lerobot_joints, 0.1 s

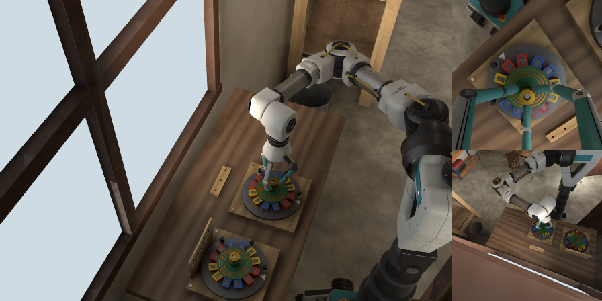R joints 73 57 -73 118 -99 96 -131, 413 -190 93, 0 0 -100, 98 17 0, 34, tips 0 -24 199, 20 11 199, -21 12 200. Torso joints 357. Base. Camera 386 757 1386, 12 -63 -77, -98 -18 0
{"j1.pos": 72.6, "j2.pos": 56.8, "j3.pos": -72.6, "j4.pos": 117.7, "j5.pos": -99.1, "j6.pos": 95.7, "j7.pos": -131.1, "grip.pos": 20, "thumb_x.pos": 0.0, "thumb_y.pos": -23.7, "thumb_z.pos": 199.2, "index_x.pos": 20.2, "index_y.pos": 11.3, "index_z.pos": 199.4, "middle_x.pos": -20.8, "middle_y.pos": 12.0, "middle_z.pos": 199.6, "t1.pos": 356.8, "forward.pos": 0.0, "left.pos": 0.0, "turn_left.pos": 0.0}

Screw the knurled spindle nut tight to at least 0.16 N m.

{"j1.pos": 72.5, "j2.pos": 56.9, "j3.pos": -72.5, "j4.pos": 117.5, "j5.pos": -99.0, "j6.pos": 95.7, "j7.pos": -130.4, "grip.pos": 15, "thumb_x.pos": 0.0, "thumb_y.pos": -19.6, "thumb_z.pos": 199.2, "index_x.pos": 16.2, "index_y.pos": 9.3, "index_z.pos": 199.4, "middle_x.pos": -15.8, "middle_y.pos": 9.0, "middle_z.pos": 199.6, "t1.pos": 356.8, "forward.pos": 0.1, "left.pos": 0.0, "turn_left.pos": 0.0}
